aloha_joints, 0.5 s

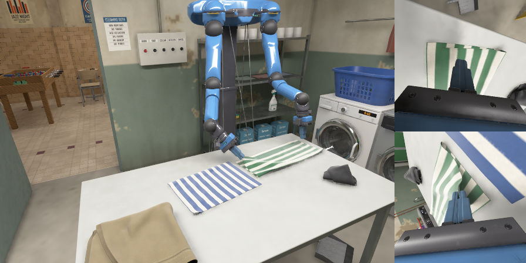R joints 30 25 42 55 -61 165, 613 -334 884, 57 50 -65, -38 -53 -75, 2. L joints -12 20 66 -3 -74 -71, 592 114 895, 22 0 -98, 97 11 22, 0. Torso joints 835. Base. Camera 1490 -947 1476, -85 36 -39, 40 92 -3
[-0.215, 0.351, 1.152, -0.046, -1.286, -1.240, 0.00, 0.518, 0.440, 0.733, 0.964, -1.070, 2.877, 0.02, 0.835, 0.000, 0.000, 0.000]

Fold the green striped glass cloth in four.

[-0.207, 0.535, 0.807, -0.001, -1.338, -1.255, 0.00, 0.540, 0.427, 0.679, 1.008, -1.045, 2.888, 0.00, 0.835, 0.000, 0.000, 0.000]
